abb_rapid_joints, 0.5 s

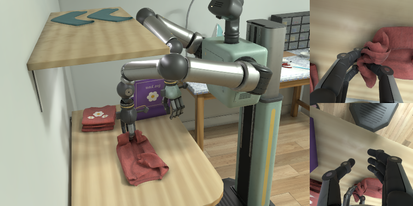R joints 123 15 -102 132 -66 21 94, 333 -27 98, 0 0 -100, -41 91 -1, 30, tips 0 -25 145, 23 23 147, 0 23 146, -23 22 147. L joints 109 9 -113 88 -69 19 81, 544 12 35, 0 -3 -100, -5 100 -3, 0, tips 0 9 144, 23 9 142, 0 -9 148, -23 5 143. Torso joints 586. Base. Camera 708 1235 750, -21 -89 -41, -97 25 -5
T_ROB_R: MoveAbsJ [122.8,15.1,-102.3,132.5,-66.2,20.7,94.0], vmax, fine, tool0;
T_ROB_R: g_MoveTo 30.4;
T_ROB_R: Set_thumb [0.0,-24.9,145.0];
T_ROB_R: Set_index [23.0,23.2,146.6];
T_ROB_R: Set_middle [0.0,23.2,146.4];
T_ROB_R: Set_ring [-23.0,22.2,147.0];
T_ROB_L: MoveAbsJ [108.5,9.5,-112.8,88.2,-69.2,19.1,81.4], vmax, fine, tool0;
T_ROB_L: g_MoveTo 0.4;
T_ROB_L: Set_thumb [0.0,9.3,144.2];
T_ROB_L: Set_index [23.0,8.8,141.8];
T_ROB_L: Set_middle [0.0,-8.8,147.6];
T_ROB_L: Set_ring [-23.0,5.0,143.5];
Set_torso [586.2];
Set_base [0.0,0.0,0.0];

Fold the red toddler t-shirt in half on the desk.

T_ROB_R: MoveAbsJ [122.8,15.0,-102.3,132.5,-66.2,20.7,94.0], vmax, fine, tool0;
T_ROB_R: g_MoveTo 30.7;
T_ROB_R: Set_thumb [0.0,-24.8,145.1];
T_ROB_R: Set_index [23.0,23.3,146.5];
T_ROB_R: Set_middle [0.0,23.7,146.5];
T_ROB_R: Set_ring [-23.0,21.7,146.5];
T_ROB_L: MoveAbsJ [110.7,12.1,-110.6,89.8,-70.4,21.2,80.7], vmax, fine, tool0;
T_ROB_L: g_MoveTo 0.0;
T_ROB_L: Set_thumb [0.0,-10.6,133.3];
T_ROB_L: Set_index [23.0,10.2,141.0];
T_ROB_L: Set_middle [0.0,6.0,141.4];
T_ROB_L: Set_ring [-23.0,10.8,141.0];
